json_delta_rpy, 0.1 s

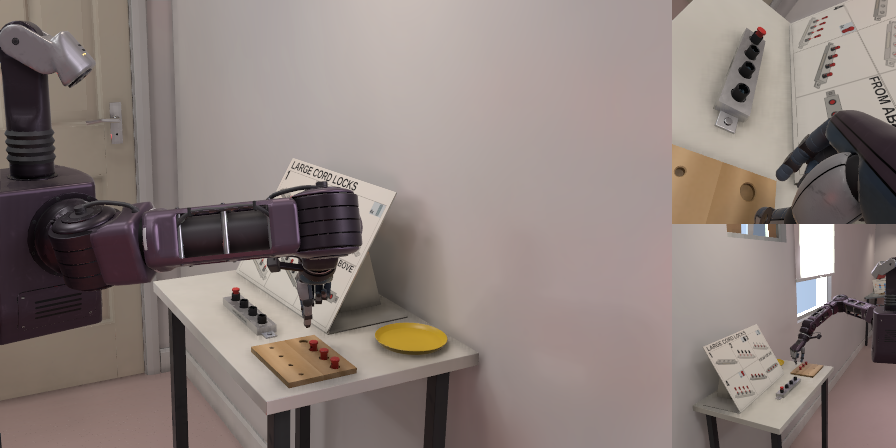R 487 -80 65, 0 1 -100, 52 86 1, 14, tips 13 21 105, 12 59 106, 6 36 62, -9 34 56, -18 33 50. Base. Camera -300 -1129 583, 61 75 -25, 78 -63 2

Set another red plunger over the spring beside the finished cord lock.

{"arm": {"position": {"x": -0.2, "y": -4.6, "z": -5.7}, "rotation": {"roll": 0.0, "pitch": 0.0, "yaw": 0.7}}}
